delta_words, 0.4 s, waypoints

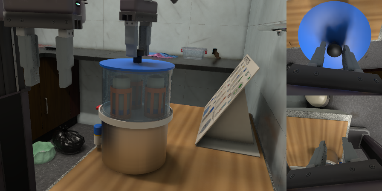R -141 82 375, 0 100 0, -100 0 5, 41. L -11 63 641, 0 100 0, -56 0 -83, 43. Base. Camera 375, 1 27 96, 100 -4 0

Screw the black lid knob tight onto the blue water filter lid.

R right 1 down 1 L right 1 up 1 near 1 ccw 47 B500500500
